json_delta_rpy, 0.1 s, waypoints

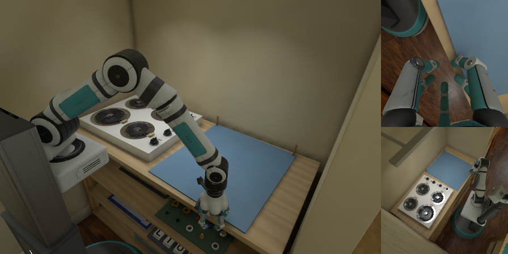R 254 -523 16, 0 1 -100, 10 -99 -1, 44, tips 0 -30 147, 32 -10 148, 18 24 147, -17 24 147, -29 -9 146. Base. Camera -275 -738 761, 74 44 -51, 52 -85 2

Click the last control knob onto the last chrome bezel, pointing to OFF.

{"arm": {"position": {"x": -6.7, "y": 4.2, "z": 8.9}, "rotation": {"roll": -0.5, "pitch": 0.0, "yaw": 0.8}, "grip": 0.35, "thumb": {"thumb_x": 0.0, "thumb_y": -7.0, "thumb_z": 0.0}, "index": {"index_x": 8.0, "index_y": -4.0, "index_z": 0.0}, "middle": {"middle_x": 3.0, "middle_y": 5.0, "middle_z": 0.0}, "ring": {"ring_x": -4.0, "ring_y": 6.0, "ring_z": 0.0}, "little": {"little_x": -6.0, "little_y": -2.0, "little_z": 0.0}}, "base": {"forward": 0.0, "left": 0.7, "turn_left": 0.0}}
